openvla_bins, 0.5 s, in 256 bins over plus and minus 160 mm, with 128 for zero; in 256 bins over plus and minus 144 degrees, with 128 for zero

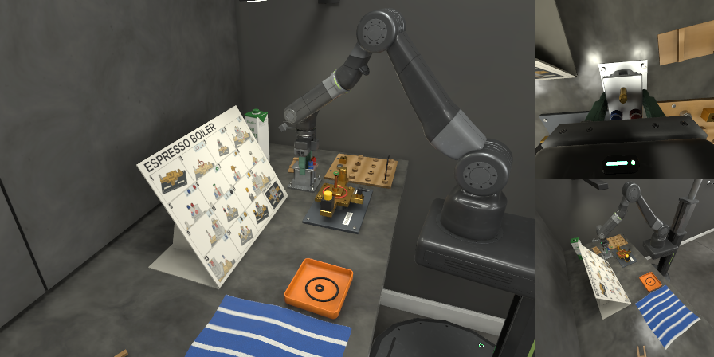R 137 -40 1343, 4 89 46, 39 -44 81, 58. Base. Camera 664, -4 -88 -46

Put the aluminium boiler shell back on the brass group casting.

127 106 117 128 128 128 111 128 128 128
